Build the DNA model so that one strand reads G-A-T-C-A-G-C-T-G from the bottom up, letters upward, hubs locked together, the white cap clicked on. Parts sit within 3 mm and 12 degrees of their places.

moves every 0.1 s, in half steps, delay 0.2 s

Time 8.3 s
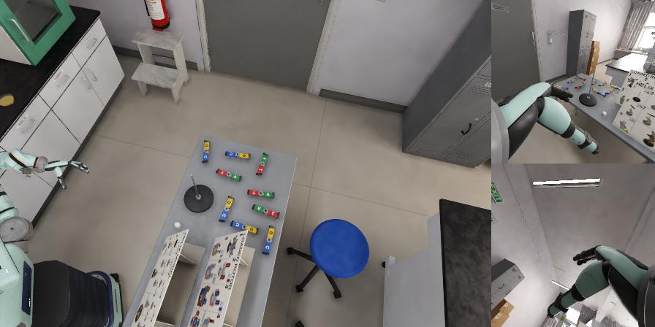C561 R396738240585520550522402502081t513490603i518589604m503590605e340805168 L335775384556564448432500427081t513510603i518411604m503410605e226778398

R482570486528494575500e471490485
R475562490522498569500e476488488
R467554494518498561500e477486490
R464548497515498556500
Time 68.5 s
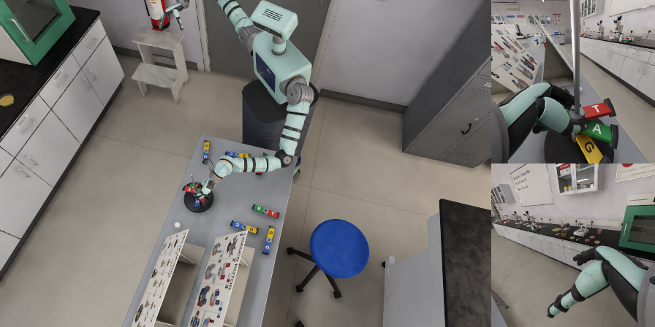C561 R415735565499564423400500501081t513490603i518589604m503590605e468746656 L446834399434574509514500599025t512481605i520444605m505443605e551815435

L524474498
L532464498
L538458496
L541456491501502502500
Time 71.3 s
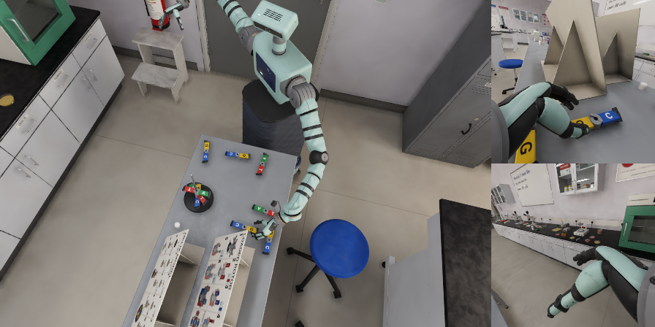C561 R416735565499564423400500501081t513490603i518589604m503590605e468746656 L515846357425562523530500595038t512487605i520436605m505435606e591808432

hold
L489504507
L478510512498502501500
L469518515
L465524516t500495500i500503500m500503500
L467524515t500493500i500505500m500505500
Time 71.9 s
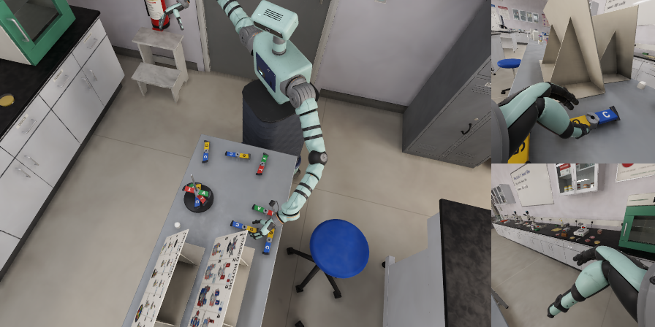C561 R416735565499564423400500501081t513490603i518589604m503590605e468746656 L512847359426562524530500595038t512487605i520436605m505435606e590810432

L476518511m500505500
L485510506t500494500i500505500m500506500
L493504504t500494500i500505500m500506500
Li500505500m500506500
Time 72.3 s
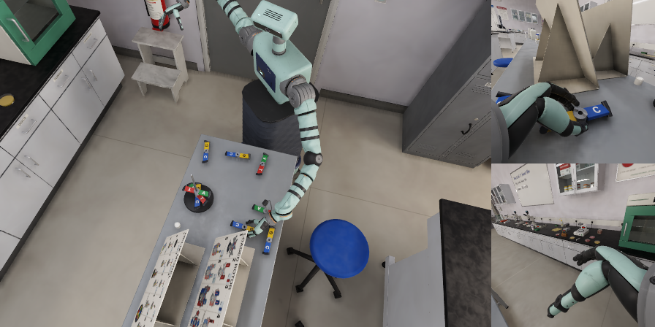C561 R416735565499564423400500501081t513490603i518589604m503590605e468746656 L505853361426562524531500595029t512481605i520440605m505439606e585813433

L501498502t500497500i500505500m500501500
Lt500500499
Lt501494498i499502499m500503498
Lt501489497i499503499m500506498
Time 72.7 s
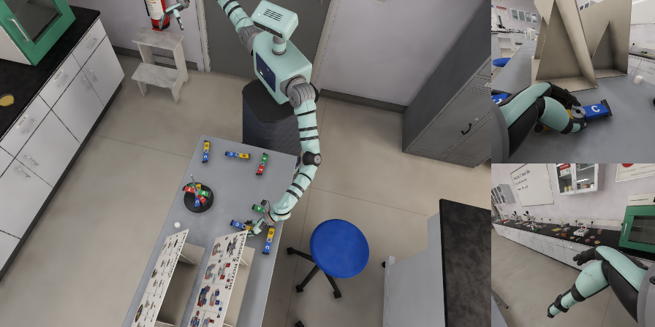C561 R416735565499564423400500501081t513490603i518589604m503590605e468746656 L504854362426563524531500595022t512478605i521444606m505443606e584813433

hold
L501494502t501491498
L501482502
L499468502t500492498
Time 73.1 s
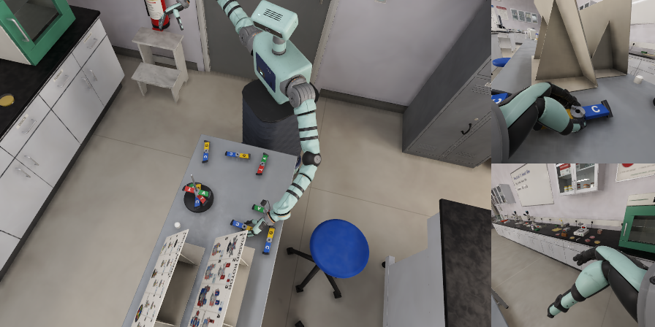C561 R416735565499564423400500501081t513490603i518589604m503590605e468746656 L504854362426563524531500595020t513477604i520445605m505444605e584813433

L487456507501498502500
L471450516501496502500
L453440525501494502500
L440432532501492502500t501490498i499504499m500506498e505462478
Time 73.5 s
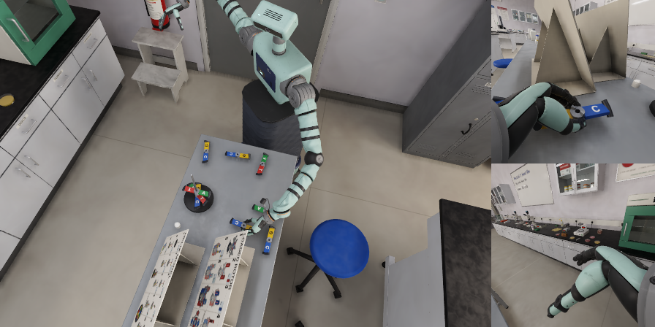C561 R416735564499564423400500501081t513490603i518589604m503590605e468746656 L503848362425562523530500595020t513476604i520445605m505444606e587811432

L433430536501490502500i499505499e493474483
L431430537501488504500t501489497e479494491
L433424534501486504500e466508497
L436420531501486502500
